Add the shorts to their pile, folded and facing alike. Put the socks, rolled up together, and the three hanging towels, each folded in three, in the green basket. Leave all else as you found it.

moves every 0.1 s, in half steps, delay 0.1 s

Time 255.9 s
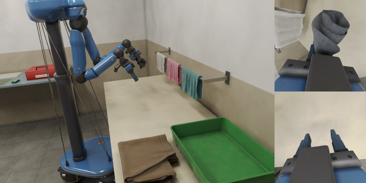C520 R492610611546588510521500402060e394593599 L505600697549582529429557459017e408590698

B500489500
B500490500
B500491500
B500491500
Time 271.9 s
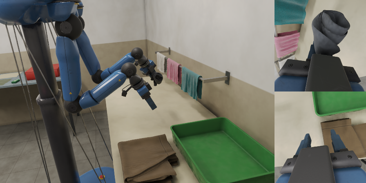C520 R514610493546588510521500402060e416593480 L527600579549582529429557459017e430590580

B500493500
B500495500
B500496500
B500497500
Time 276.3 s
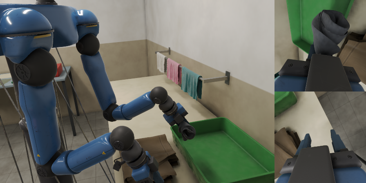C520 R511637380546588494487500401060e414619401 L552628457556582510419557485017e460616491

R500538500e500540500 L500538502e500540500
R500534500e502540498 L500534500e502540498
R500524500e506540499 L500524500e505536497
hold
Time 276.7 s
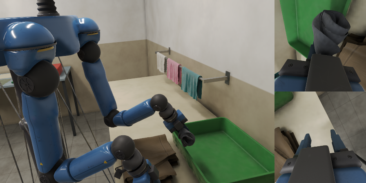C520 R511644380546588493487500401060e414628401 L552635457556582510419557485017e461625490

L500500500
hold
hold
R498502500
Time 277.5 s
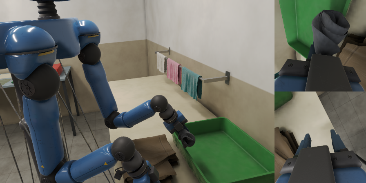C520 R511645380546588494487500401060e414628401 L554635456557582510419557486017e462625490

L562498472499512492500
L564498471499514492500
L564500472499514492500
L561500474501514492500
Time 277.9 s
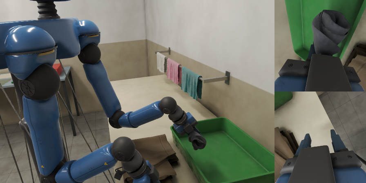C520 R511645380546588494487500401060e414628401 L567635450562579504422562493017e469622486

L557498475501514492500
L557498475499512492500
L557500475499512492500
L557500475499514492500
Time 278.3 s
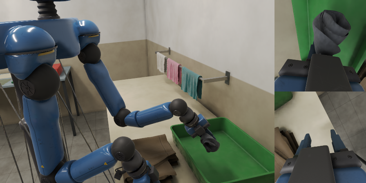C520 R511645380546588493487500401060e414628401 L580636444566575499425566500017e476618483

L555500477499514492500
L552502479501514492500
L552502481500512490500
L552504481500512490500
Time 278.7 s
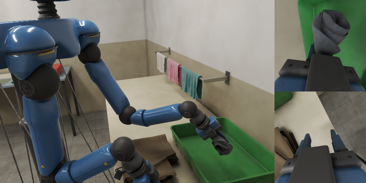C520 R511645380546588494487500401060e414628401 L592636439570571492429570508017e483614481

L554516479500512490500
L559526478498512487500
L556536479496512487500
L552544483496510487500
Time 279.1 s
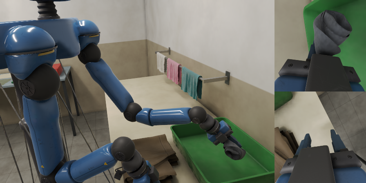C520 R511645380546588494487500401060e414628401 L605642435574565485436576513017e490609479

L541544485498510487500
L526540488498510487500
L513538494498508489500
L504536499
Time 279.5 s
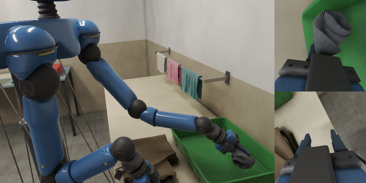C520 R511645380546588494487500401060e414628401 L612651432578559479443581515017e494605479

L500530500
L498530500500500498500
L498530500499500496500
L498528500
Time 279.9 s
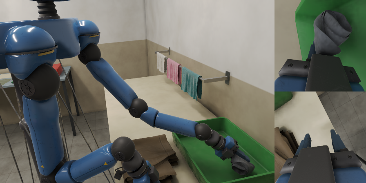C520 R511645380546588494487500401060e414628401 L612658432579557478445582515017e495604478

L498526500
L498524500500500498500
L498518500
hold
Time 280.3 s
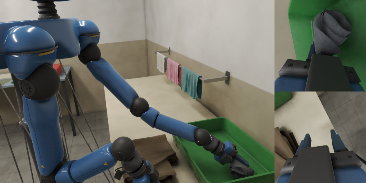C520 R511645380546588494487500401060e414628401 L611663432580556478446583515017e497602477

hold
L500500500500500498500
hold
L500498500
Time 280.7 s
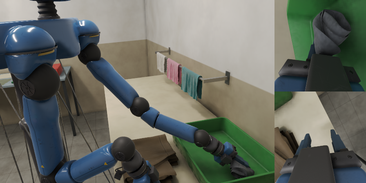C520 R511645380546588494487500401060e414628401 L611664432580556478446583515017e497602477

hold
hold
hold
L500496500500500500510
L500496500500500500508
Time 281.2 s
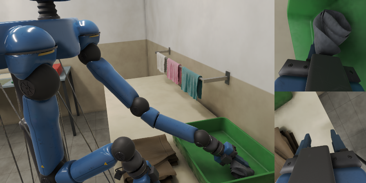C520 R511645380546588494487500401060e414628401 L611663432580556478446583515017e497602477

L500496502500502498520
hold
L498498502498500500515
L500496502
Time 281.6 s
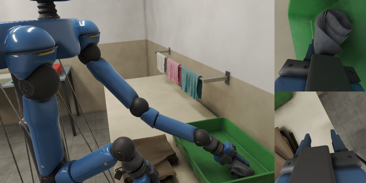C520 R511645380546588494487500401060e414628401 L611663432580556478446583515028e496603478

L501498506500500500514
L504498513
L505498517
L505498519
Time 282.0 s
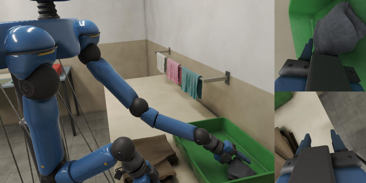C520 R511645380546588494487500401060e414628401 L612662435580556478446583515042e496604479

L504498521
L504498521
L504498521500500500503
L503496519
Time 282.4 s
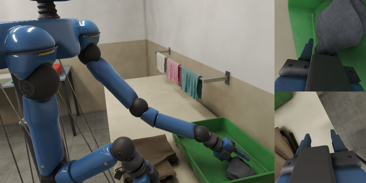C520 R511645380546588494487500401060e414628401 L613662439580556478446583515042e496605481

L503494519
L501496520
L499494520
L495492519502498502500
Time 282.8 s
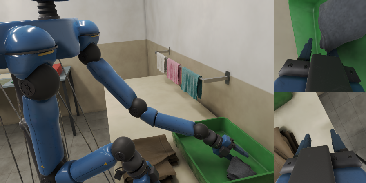C520 R511645380546588494487500401060e414628401 L613661443580556478446583515045e494607484

L491488519501496506505
L482478519502492511500
L475464518504490513500
L469454517504488515500
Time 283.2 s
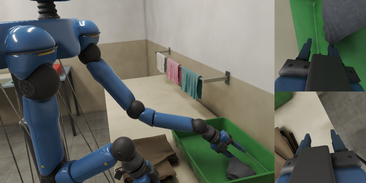C520 R511645380546588494487500401060e414628401 L610656448577562483440579513050e490611486

L469450517502488514505
L469454515502488514500
L467458513503488517500
L468464511503490519500
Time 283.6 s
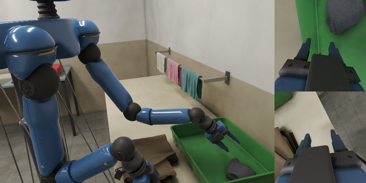C520 R511645380546588494487500401060e414628401 L602646451570570491430571508055e487613486

L468470509501490518500
L468472507501488518500
L467474504501488518504
L465474502501490518500
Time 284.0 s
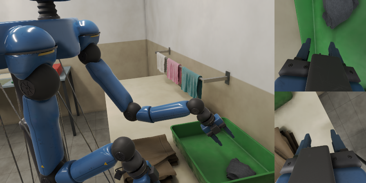C520 R511645380546588494487500401060e414628401 L595640453560580497420561503055e488612485

L465476500501490518505
L466478498501490518500
L466484498501490518500
L478490498502494513500
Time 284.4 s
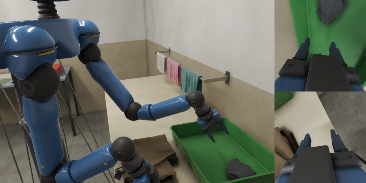C520 R511645380546588494487500401060e414628401 L587635453549587501413549497060e489610483

hold
hold
hold
hold
hold
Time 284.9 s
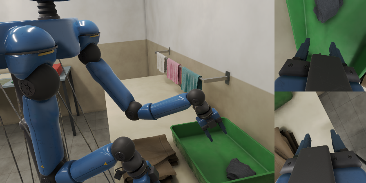C520 R511645380546588494487500401060e414628401 L587635453547588502412547496060e490609482

R516490503492496497500 L490490510491488494500
R532482504487490494497 L479482519482476489497
R535478506485488493500 L474478522480472488500
R536476504483490493500 L476478522480474488500
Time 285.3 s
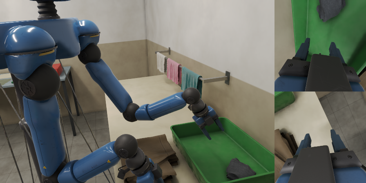C520 R516642381550586489492492401057e418629400 L583632456553585500417551479060e485614485

R536478504483490493500 L478480523480474488500
R536478504485488493497 L480482521482472489500
R534480504485488495500 L480480519482472489497
R534480504483488495500 L481480517482474489496
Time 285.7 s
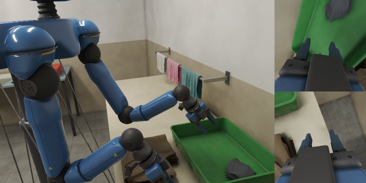C520 R524637381555582483500480402054e424629398 L578627460560580499428553455054e478618488

R534478504483490493500 L483480517480474488500
R535478506485490493500 L483480515480474488500
R533480506485488493500 L485480516482474489500
R533480506485488493496 L487482514481472491497
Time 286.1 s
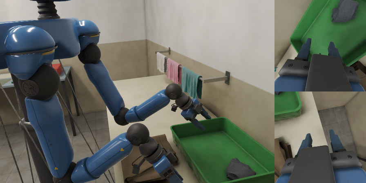C520 R532632382560577478507468406054e429629398 L575623464567574500444550434053e473621491

R532480505485488493500 L488482512480472488500
R532478505483490493495 L488482512480474488500
R531478507483490493500 L490482512482474489500
R531480509485488493500 L490484512482474489500
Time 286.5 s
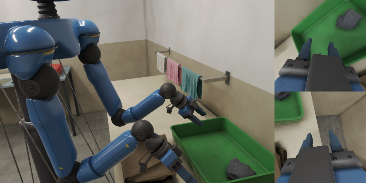C520 R539628384566571474513456411049e433629398 L572619467573569504464543417050e469623492

R531480507485488493500 L492484511480474488500
R529480509483490493497 L493482507480472488496
R529480511483490493500 L495484505482472489500
R529480511485488493500 L497484506482474489495
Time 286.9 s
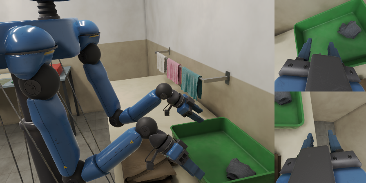C520 R546624386571564471518444419046e436628399 L570615469577563510486532406050e466624492

R529480511485488493500 L497484506480474488500
R527482511485490493500 L497486506480474488500
R527480511485490493500 L500486502475480490500
R526480513485490493500 L500486498471486491500
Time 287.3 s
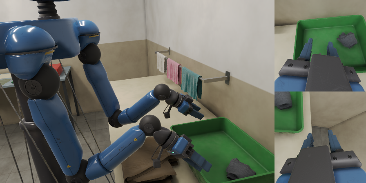C520 R552620388576557470521434428046e439628399 L570612469580559514506516401045e465624491

R524482514485490495500 L503488496469488493500
R524482514485490495500 L503488496469490493500
R524482512487490494500 L503488494467490492500
R524482512487490494500 L505488493467492492500
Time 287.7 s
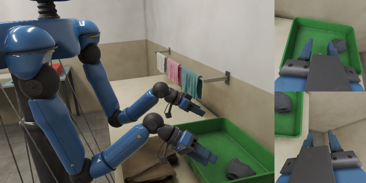C520 R558616391581551470524426437046e442627400 L571610468582556507514491402045e465624492

R524482512487490494500 L505486493467492492500
R524482514487490494500 L505488493467490492500
R524482514487490496500 L508488489467490492500
R524480512485490495500 L510488490467492492500
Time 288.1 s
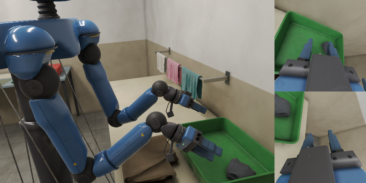C520 R563612394585544472525419447046e445627401 L572607467585552499520465408045e464624494

R524482512485490493500 L510486490467492492500
R524484514487490494500 L510486488467490492500
R522482514487490494500 L512486488469490493500
R522482514487490494500 L513488486469492493500
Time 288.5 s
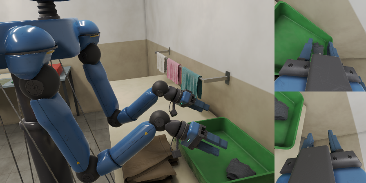C520 R569608397589537474525412458046e448626402 L575604464588546493524442422045e464625494

R522482514487490496500 L513488486467492492500
R522482514487490496500 L515488484467490492500
R522482516485490493500 L517488485467490492500
R522484516485492493500 L517488483467492492500
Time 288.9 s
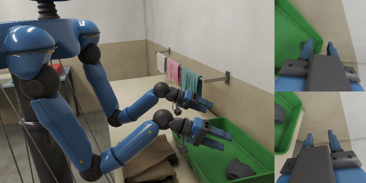C520 R574604400592531477524408470046e451625402 L578602461591539488525423441045e464624494

R522484514487492494500 L517488483467492490500
R520484514487490496500 L520488481467490490500
R520484514487490496500 L520490479467490492500
R520484514487490494500 L522488479467492492500
